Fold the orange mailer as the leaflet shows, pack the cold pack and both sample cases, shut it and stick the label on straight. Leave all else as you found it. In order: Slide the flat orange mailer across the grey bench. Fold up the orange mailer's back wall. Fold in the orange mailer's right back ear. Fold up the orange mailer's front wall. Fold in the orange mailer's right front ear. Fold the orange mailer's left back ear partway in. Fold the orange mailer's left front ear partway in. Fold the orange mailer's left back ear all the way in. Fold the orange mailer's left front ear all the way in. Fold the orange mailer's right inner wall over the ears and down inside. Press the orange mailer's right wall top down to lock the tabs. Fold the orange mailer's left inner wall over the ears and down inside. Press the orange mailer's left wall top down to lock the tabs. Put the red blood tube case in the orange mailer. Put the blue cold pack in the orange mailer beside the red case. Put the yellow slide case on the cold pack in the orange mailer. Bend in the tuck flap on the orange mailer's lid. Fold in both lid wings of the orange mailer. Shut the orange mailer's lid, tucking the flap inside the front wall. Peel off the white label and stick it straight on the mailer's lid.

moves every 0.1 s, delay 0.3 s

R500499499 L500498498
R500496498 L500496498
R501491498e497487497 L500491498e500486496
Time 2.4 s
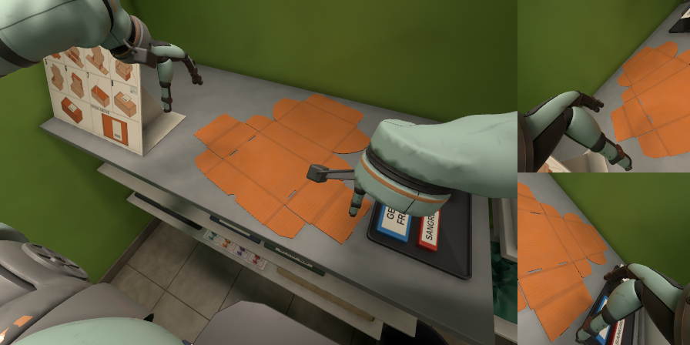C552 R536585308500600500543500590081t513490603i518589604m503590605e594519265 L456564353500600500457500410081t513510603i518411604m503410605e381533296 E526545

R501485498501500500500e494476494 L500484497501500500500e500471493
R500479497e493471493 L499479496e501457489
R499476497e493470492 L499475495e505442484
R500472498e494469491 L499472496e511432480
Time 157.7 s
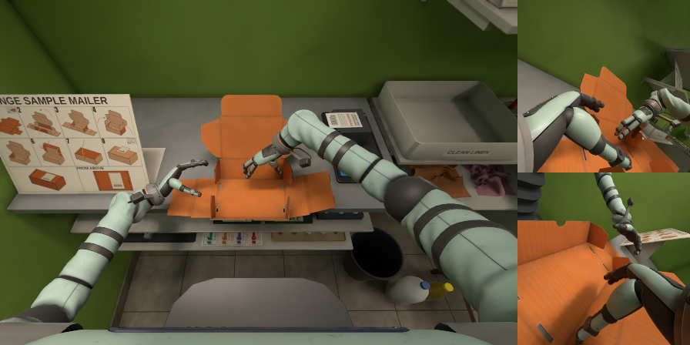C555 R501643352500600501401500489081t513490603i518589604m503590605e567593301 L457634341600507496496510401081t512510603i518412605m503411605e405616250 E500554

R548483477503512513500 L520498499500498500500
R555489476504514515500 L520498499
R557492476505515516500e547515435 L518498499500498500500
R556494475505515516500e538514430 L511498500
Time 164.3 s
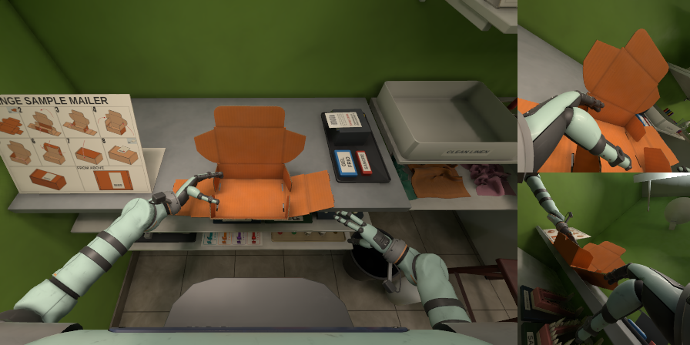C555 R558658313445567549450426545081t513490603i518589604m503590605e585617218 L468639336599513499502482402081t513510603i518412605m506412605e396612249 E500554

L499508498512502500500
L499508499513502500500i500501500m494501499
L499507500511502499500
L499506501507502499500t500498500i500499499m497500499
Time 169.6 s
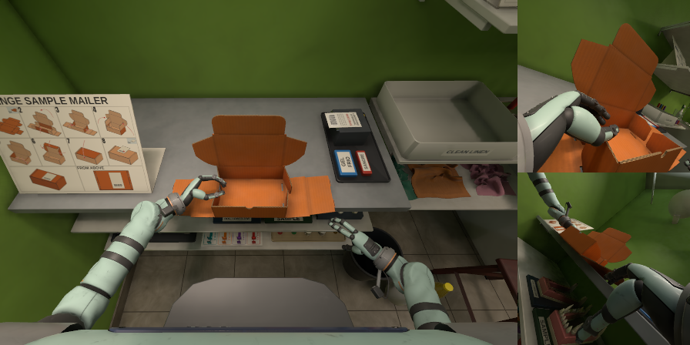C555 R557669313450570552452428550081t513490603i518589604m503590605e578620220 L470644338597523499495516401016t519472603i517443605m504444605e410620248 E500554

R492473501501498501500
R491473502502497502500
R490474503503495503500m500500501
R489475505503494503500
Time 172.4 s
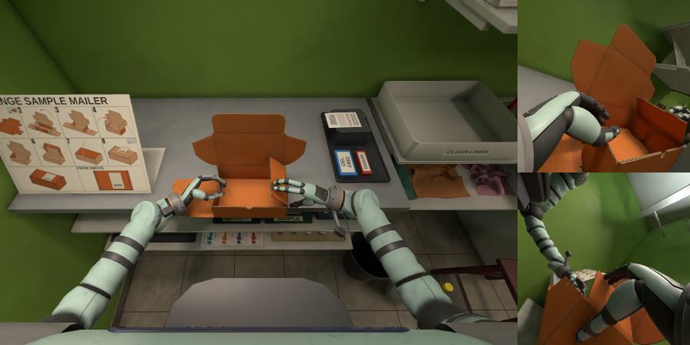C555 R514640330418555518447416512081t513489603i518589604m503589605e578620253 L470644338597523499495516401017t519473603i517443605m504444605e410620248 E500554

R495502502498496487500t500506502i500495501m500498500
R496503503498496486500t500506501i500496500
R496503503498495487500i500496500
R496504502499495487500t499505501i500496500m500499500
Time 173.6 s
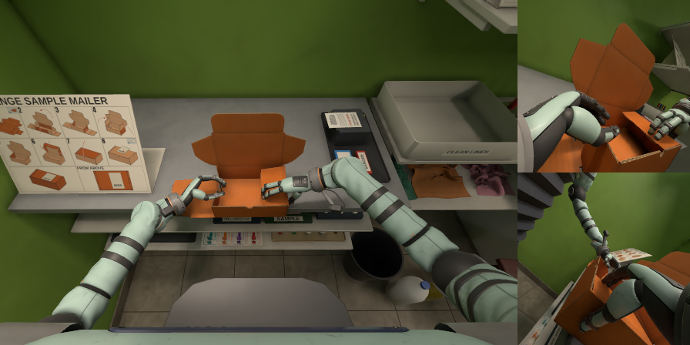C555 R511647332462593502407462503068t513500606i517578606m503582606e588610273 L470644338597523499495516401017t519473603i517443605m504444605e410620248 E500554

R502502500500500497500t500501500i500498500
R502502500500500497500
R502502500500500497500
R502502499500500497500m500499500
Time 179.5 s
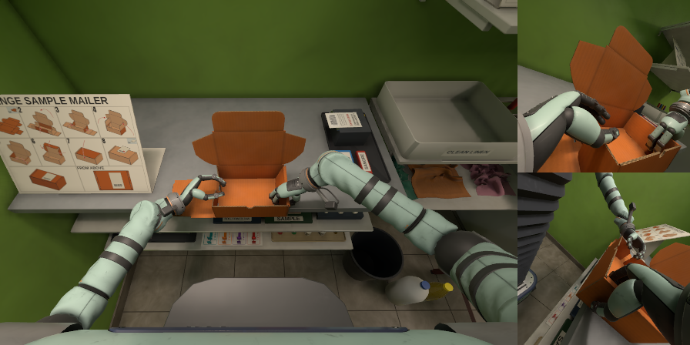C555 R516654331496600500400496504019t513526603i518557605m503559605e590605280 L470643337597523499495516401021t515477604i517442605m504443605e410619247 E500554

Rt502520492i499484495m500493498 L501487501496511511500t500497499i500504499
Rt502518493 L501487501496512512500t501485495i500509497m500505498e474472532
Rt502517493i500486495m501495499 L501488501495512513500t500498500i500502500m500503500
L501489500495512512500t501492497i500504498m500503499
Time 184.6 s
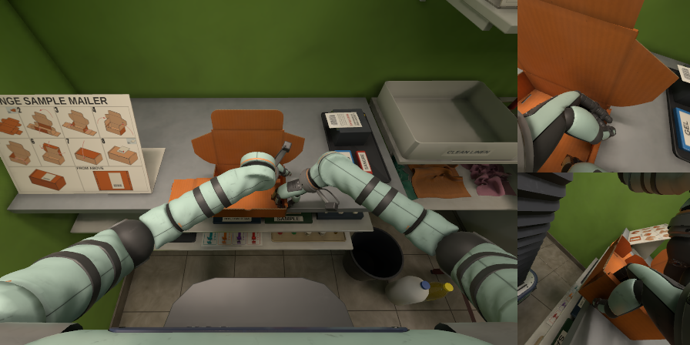C555 R516654331496600500400496504006t513532603i518549605m503551605e590605279 L517639349575564517555453431003t513470604i517451606m504458602e435609286 E500554

Rt500508497i500493497 L501503498m497482507
Rt501515494i499488495m500496498 L500495497m497481507
Rt502519492i499485494m501494498 L499486497500501500500t500502500i500499499m497479507
L493484497502508500500t500508500i500493499m498475504e485494506
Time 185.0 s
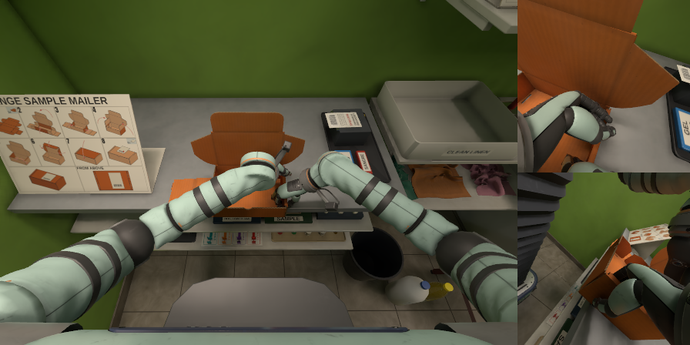C555 R516654331497600500400497504006t513532603i518549606m503551605e590605279 L517639349575564516555453431003t513470604i517451606m504457602e435609286 E500554

Rt502515494i500488495m500495498 L485488496504516500500t500513500i500487500m499479499
Rt500505498i499495498m499498499 L478491496505523501500t500517500i500483500m502492497
Rt500499500i499500500m499501500 L474494495506527501500t500518500i500482500m502496497
Rt500499500i499501500m500502500 L474496495506529501500t500519500i500482500m502495498
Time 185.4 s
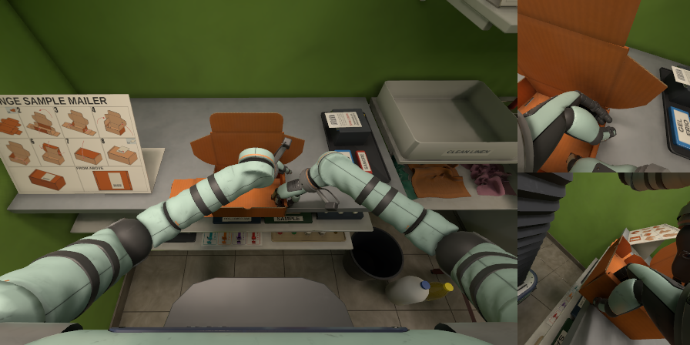C555 R516654331496600500400496504004t513533603i518549605m504551605e589605279 L516635348575565513552454428016t513472604i517450605m501436609e432608287 E500554

Rt500499500i500502500m500502500 L474496495506529501500t500519500i500482500m501489499
Rt500498500i500503500m500503500 L475495495506529501500t500518498i500483499m501485499
R500498499t500494500i500506500m500505500 L475495495506529501500
R500492499t500489501i500509500m500507500 L475496495506529502500m500492500
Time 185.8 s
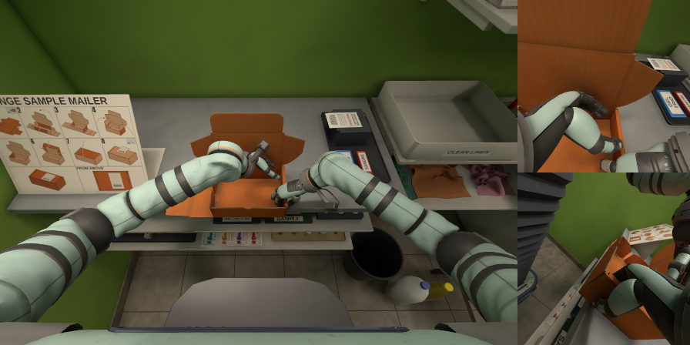C555 R516654330496600500400496504008t513531603i517550606m503552605e590605279 L506633345574566490521462410053t513492605i518428605m503426606e415601289 E500554

R500484499 L475495495507529502500m500495500
R500470499t500493501 L476495495507529501500m500498500
R500457499t500498500i500500499m501500500 L476496494506530501500t500501500m500501500
R495458502499504500500t500494500i500504500m500505500 L477496494506530502500
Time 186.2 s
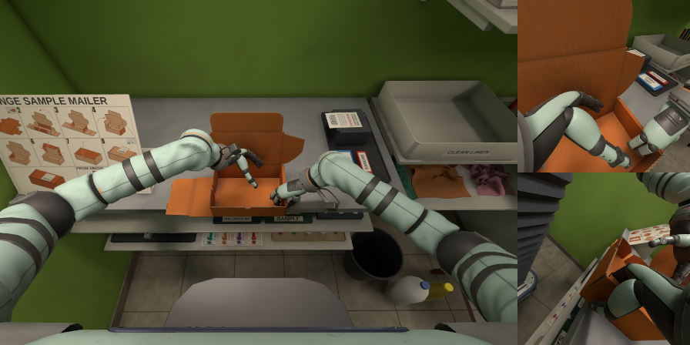C555 R516653330496600500400496504019t513526604i517556606m503557605e590604279 L495632343563570466481471406081t513509603i518411604m504411605e402591292 E500554

R488466506499510500500t500489500i500510500m500511500 L477495494506529502500
R480479511499517499500t500484500i500515500m500516500 L476495493506529501500
R473491515500523498500t500482500i500517500m500517500 L476496493507529501500
R470498516500525498500t500482500i500518499m500518500 L477496493507529502500
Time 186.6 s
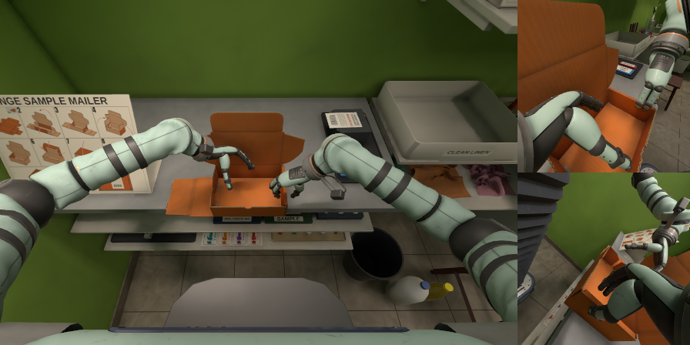C555 R515638331497600500400497507029t513519604i517561605m503560605e594598284 L483631340542576449442479421081t512511603i518411604m504410605e398585294 E500554

R472503514500523499500t500485499i500514499m500515500 L477496492506530502500
R480515510500517500500m500509500 L477496492506529502500
R488530506500511500500t500496499 L478496492507529502500
R495542502501505500500 L478497490507527502500
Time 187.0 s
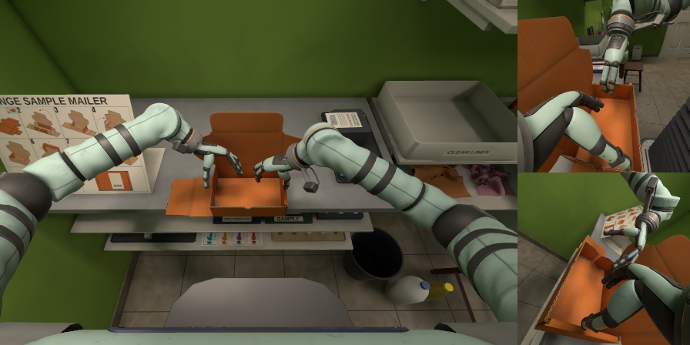C555 R505633337499600500407500538070t513499605i517581606m503581605e586598289 L472629337516582445414484452081t512511603i518411604m504410605e398582295 E500554

R500547500 L477499488508523501500
R501533498 L476504485509515499500
L475509482510506495500
R500501498 L474515477512496491500
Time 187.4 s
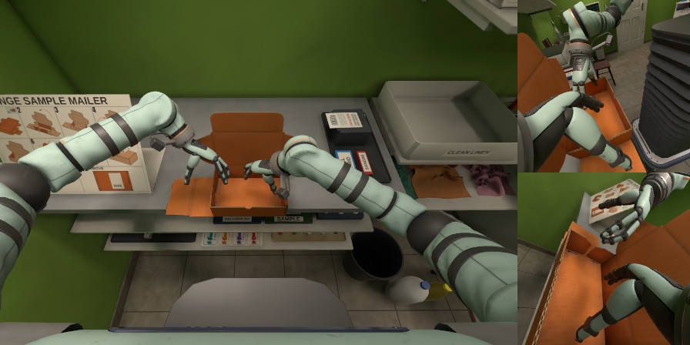C555 R498642341500600499416500554081t513490604i517589604m503589605e578604287 L462628334495587450402486486081t512511603i518411604m504410605e398579297 E500554

L473519473513488488500
L473522471514484486500
L474524471514481485500e476521423
L474524470514480484500e486521419
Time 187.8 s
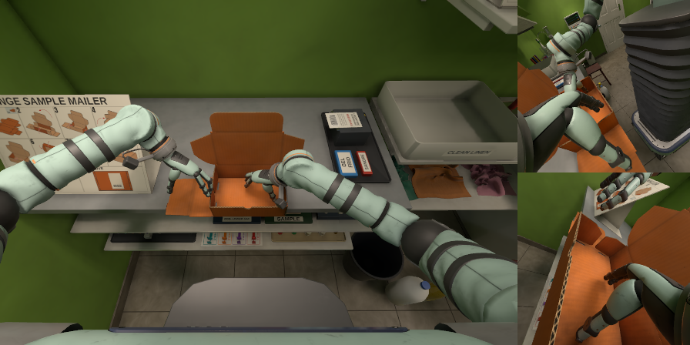C555 R498653341500600500416500554081t513490603i517589604m503589605e576606285 L450633327494595468400494499081t512511603i518411604m504410605e386582284 E500554

L475525470514480484500
L475526470515480485500
L476527471515479485500
L479533478514479484500
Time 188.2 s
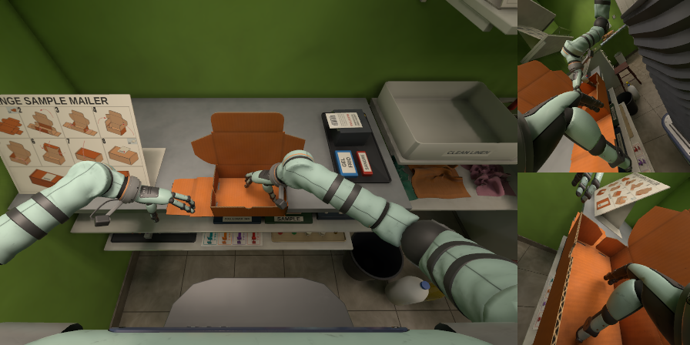C555 R498654341500600500416500554081t513490603i517589604m503589605e577606285 L439644315522597492406520473081t512511603i518411604m504410605e376591252 E500554

L483541488514480484500
L489547497514480485500
L494549503514480485500
L500532504509487490500
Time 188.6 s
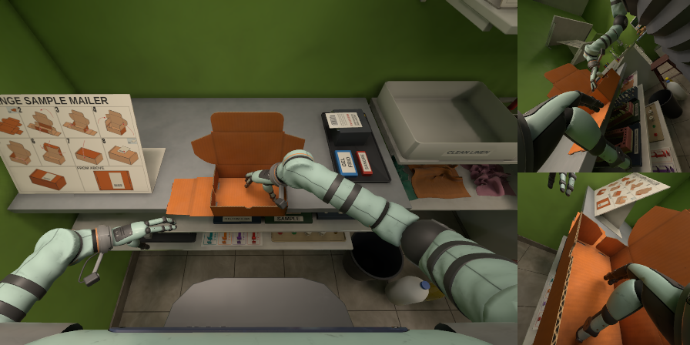C555 R498654341500600500416500554081t513490603i517589604m503589605e577606286 L428656306543587523426549454081t513511603i518411604m504410605e386602221 E500554

L504511502e518510505
Le507503501
hold
L502498499
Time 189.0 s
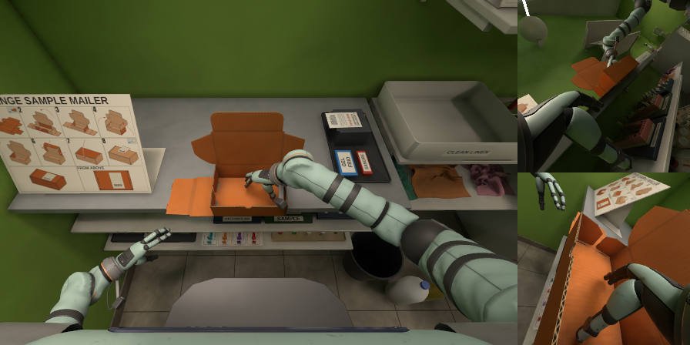C555 R498654341500600500416500554081t513490603i517589604m503589605e576606285 L424674306549571551451571449081t513511603i518411604m504410605e407616219 E500554

hold
L502498499
R502498500 L503498499
hold
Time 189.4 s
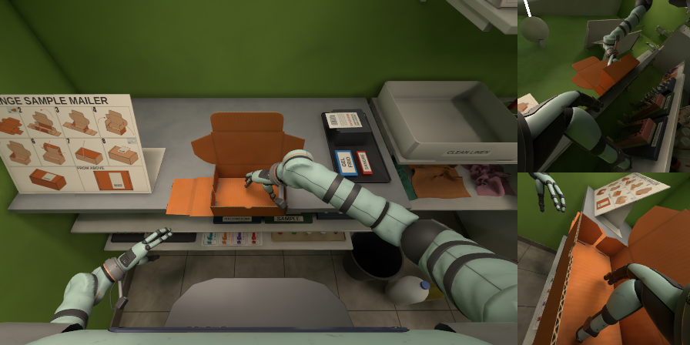C555 R498654341500600500416500554081t513490603i517589604m503589605e577606285 L425675306549571551451571449081t513511603i518411604m504410605e409617220 E500554

hold
hold
L491489497500501502500
L483479497500503504500
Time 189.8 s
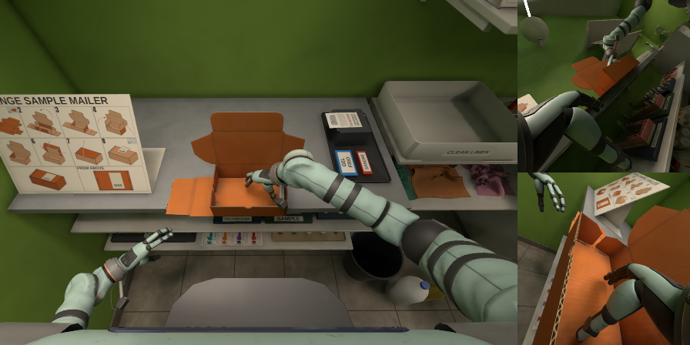C555 R499653341500600500416500554081t513490603i517589604m503589605e577606285 L425674306549571551451571449081t513511603i518411604m504410605e409617219 E500554

L493476506499506508500
L508477517498509511500
L515477522498511513500
L516477522498511514500
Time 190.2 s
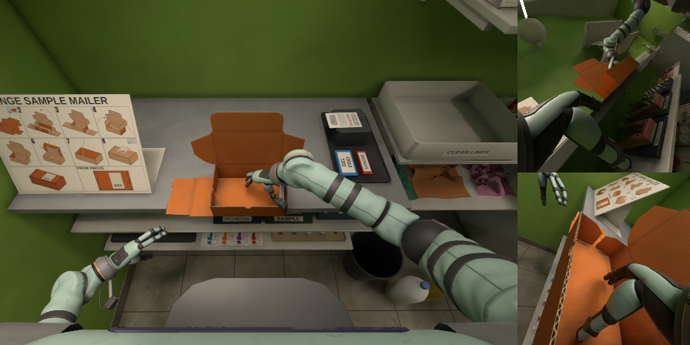C555 R499653341500600500416500554081t513490603i517589604m503589605e577606286 L421669306547573549446568450081t513511603i518411604m504410605e405615217 E500554

L516476522498511514500e472486523
L516476522498511513500e472484529
L516477521497511513500
L516477521497511513500
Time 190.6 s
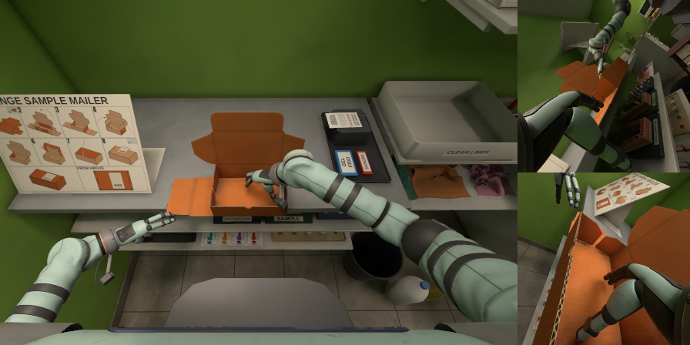C555 R499653341500600500416500554081t513490603i517589604m503589605e577606285 L427660315538584539426553458081t513511603i518411604m504410605e396611222 E500554

L517477521498511514500
L517476522498511514500
L517476521498511513500
L516477521498511513500
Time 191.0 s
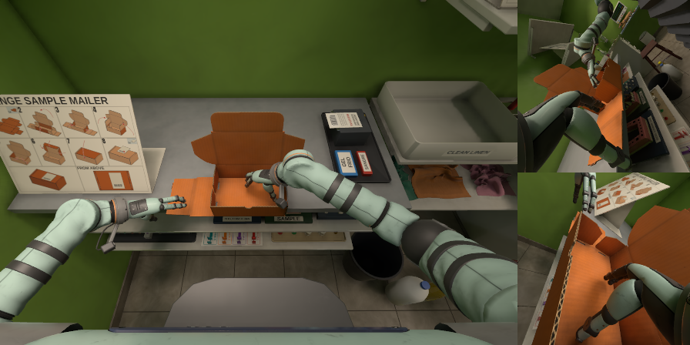C555 R499654341500600500416500554081t513490603i517589604m503589605e577606285 L433651325525592530411534470081t513511603i518411604m504410605e385603237 E500554

L516478520497511514500
L515482519498510513500
L512497514499507509500
L508515508499504506500
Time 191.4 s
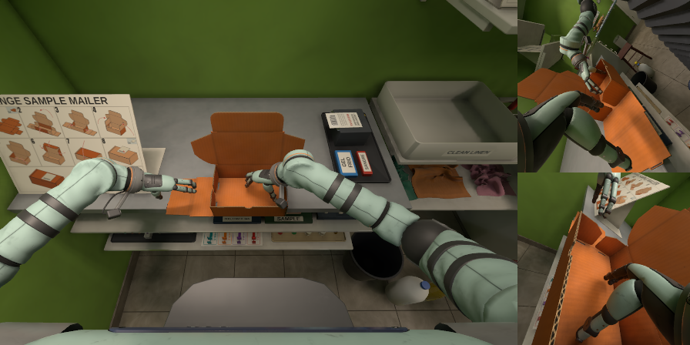C555 R499653341500600500416500554081t513490603i517589604m503589605e577606285 L439642335510597524402513486081t513511603i518411604m504410605e381596256 E500554

L504530503
L502537500500501500500
L501525499
hold
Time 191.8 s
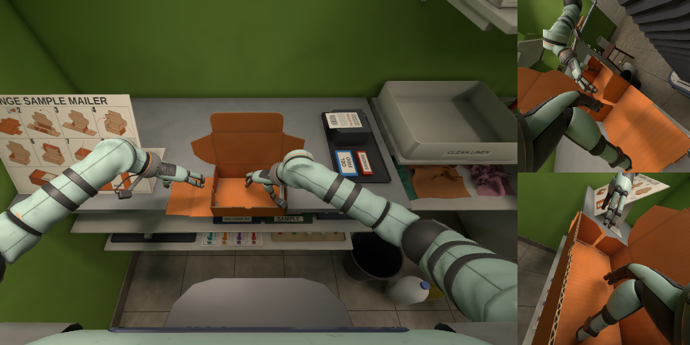C555 R499653341500600500416500554081t513490603i517589604m503589605e577606285 L443644340499598521400500495081t513511603i518411604m504410605e384593269 E500554

hold
hold
hold
hold
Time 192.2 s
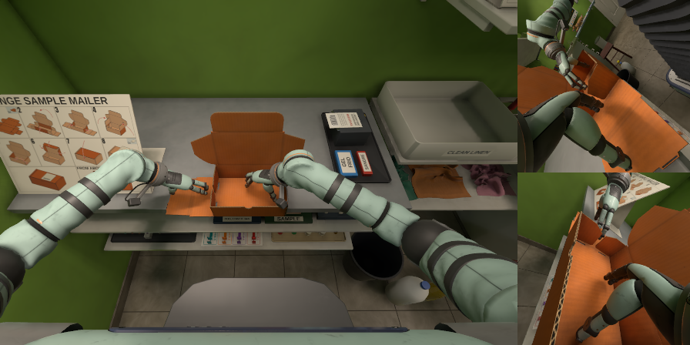C555 R499653341500600500416500554081t513490603i517589604m503589605e577606285 L444653340500598521400501496081t513511603i518411604m504410605e388598269 E500554

L499498499
hold
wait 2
L500505499
L500512499
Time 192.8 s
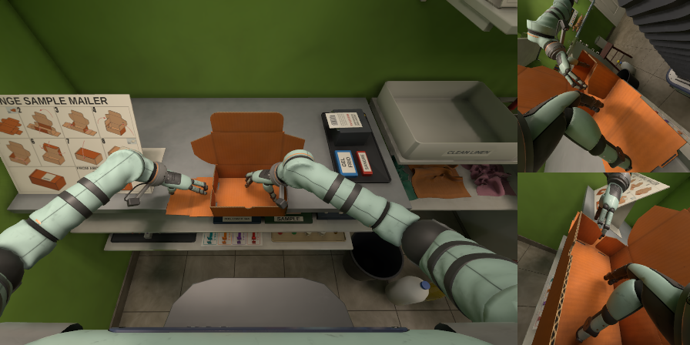C555 R499653341500600500416500554081t513490603i517589604m503589605e577606285 L443653340500598521400501495081t513511603i518411604m504410605e388598269 E500554

L501511499
L501508499
L500507499
L500508498
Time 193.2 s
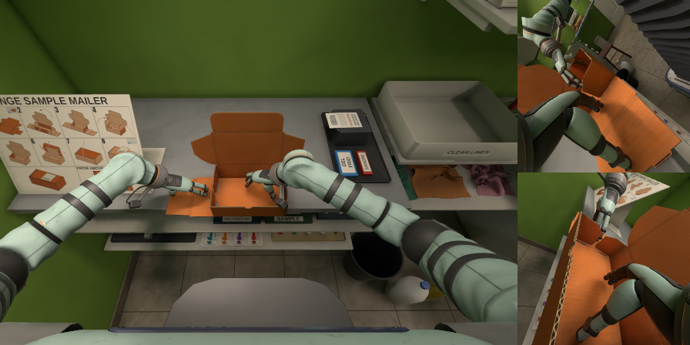C555 R499653341500600500416500554081t513490603i517589604m503589605e577606285 L443657340500598521400501495081t513511603i518411604m504410605e389599269 E500554

L500508495500498502500
L500508492499497502500i501500500
L500508490499497501500t503499501
L501507489499497502500t505499501
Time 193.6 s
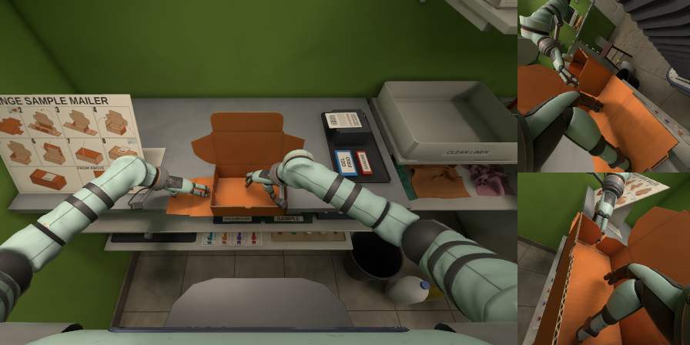C555 R499653342500600500416500554081t513490603i517589604m503589605e577606286 L443658341500598522400502495081t511511603i517411604m502410605e390601269 E500554

L500507491t507498501i503500500
Lt508498501m504501501
Lt509498501i504500500
Lt510498501m505502501
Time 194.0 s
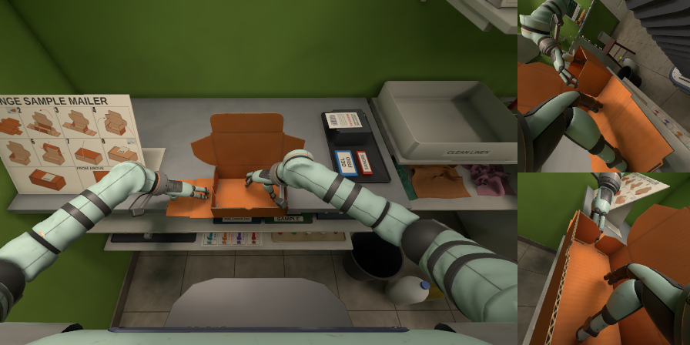C555 R499654341500600500416500554081t513490603i517589604m503589605e577606285 L443658338500598522401502490081t508511603i516411604m501409604e389601265 E500554

Lt510498501i504500500m505503502
Lt511497501m505503502
Li504500500m506503502
Lt510497501
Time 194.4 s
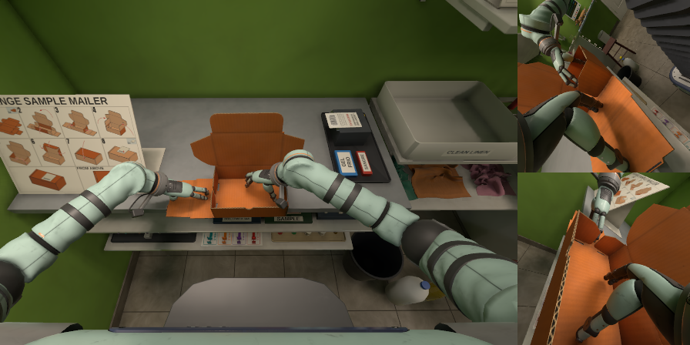C555 R499654341500600500416500554081t513490603i517589604m503589605e576606285 L443658338499597522401502489081t509511602i517411604m501409604e388601265 E500554

Lt510496501m506504501
Lt510495501
Lm505505501
Lt510494501
Lt509496501i501500500
Lt509496500m504506502
L500501496
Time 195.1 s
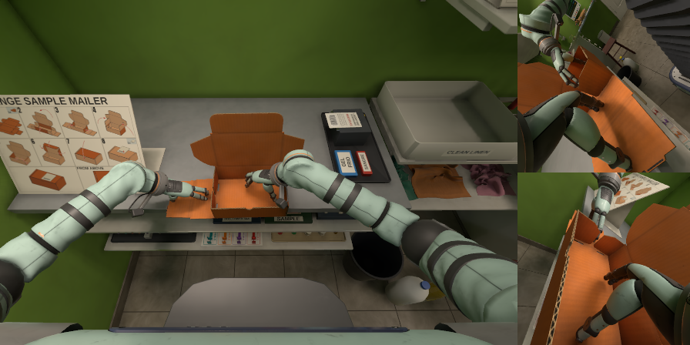C555 R498653341500600500416500554081t513490603i517589604m503589605e576606285 L443658338499597522401501489081t513511603i519411604m503409605e388601265 E500554

L500491496t509496500
L499477498t504498500m503506501e493493501
L500465498t496501501i499498500m498500500
L498469493500498497500t492503501i498498499m496497499
